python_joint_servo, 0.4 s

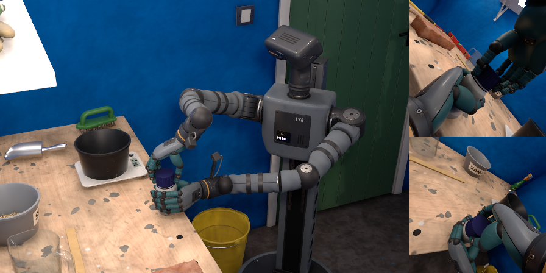R joints 114 27 -100 63 71 -109 97, 553 -259 995, 0 1 -100, 30 -95 -1, 47, tips 15 18 124, 22 81 125, 4 80 125, -12 72 121, -27 75 109. L joints 71 -14 -88 56 145 35 11, 560 -292 951, 27 -96 1, -95 -27 -12, 21, tips 16 -26 122, 20 -69 123, 1 -55 123, -13 -59 120, -28 -70 109. Torso joints 595. Camera 1789 399 1868, -81 -35 -47, -39 92 0
right.servo_j([1.996, 0.477, -1.737, 1.091, 1.238, -1.911, 1.699])
right.gripper.move(0.047)
right.move_thumb(0.015, 0.018, 0.124)
right.move_index(0.022, 0.081, 0.125)
right.move_middle(0.004, 0.080, 0.125)
right.move_ring(-0.012, 0.072, 0.121)
right.move_little(-0.027, 0.075, 0.109)
left.servo_j([1.234, -0.240, -1.537, 0.986, 2.529, 0.608, 0.185])
left.gripper.move(0.021)
left.move_thumb(0.016, -0.026, 0.122)
left.move_index(0.020, -0.069, 0.123)
left.move_middle(0.001, -0.055, 0.123)
left.move_ring(-0.013, -0.059, 0.120)
left.move_little(-0.028, -0.070, 0.109)
torso.move(0.595)

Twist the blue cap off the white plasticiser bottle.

right.servo_j([2.020, 0.639, -1.707, 1.323, 1.230, -1.742, 1.443])
right.gripper.move(0.029)
right.move_thumb(0.020, 0.066, 0.104)
right.move_index(0.020, 0.049, 0.117)
right.move_middle(0.005, 0.061, 0.120)
left.servo_j([1.236, -0.209, -1.529, 0.985, 2.466, 0.502, 0.249])
left.gripper.move(0.006)
left.move_thumb(0.015, -0.068, 0.103)
left.move_index(0.021, -0.052, 0.119)
left.move_middle(0.005, -0.039, 0.116)
left.move_ring(-0.012, -0.056, 0.119)
left.move_little(-0.028, -0.068, 0.109)
